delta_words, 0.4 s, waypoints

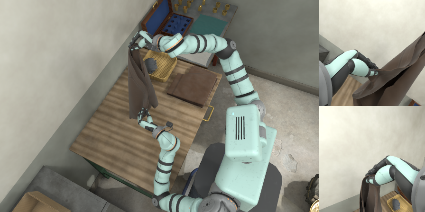R -149 674 675, -80 59 -6, -28 -28 92, 0, tips 9 30 105, 18 39 104, 3 42 107. L -121 944 526, -14 5 99, 98 12 13, 0, tips 11 -33 105, 19 -42 105, 4 -42 106. Base. Camera 2148, -4 86 50, 100 5 0

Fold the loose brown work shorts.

R right 6 down 7 away 7 ccw 6t508535481i497479488m502485492 L left 17 up 15 near 18 tipnear 7 cw 4 tipleft 2t507463479i495524486m501513492 B500500500
